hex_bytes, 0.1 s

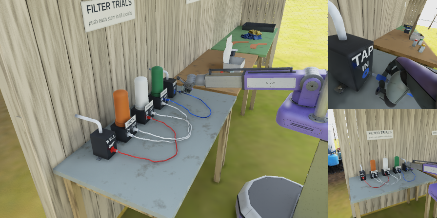R 121 802 1689, -44 88 18, 37 0 93, 0, tips 18 37 104, 19 60 103, 7 32 69, -8 28 63, -17 31 56. Base. Camera 837, 0 48 88, 100 1 0

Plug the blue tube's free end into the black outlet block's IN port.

8008008007FC7FA7F6FFF7F97D78327F381C834800800800800800800800800800800800800
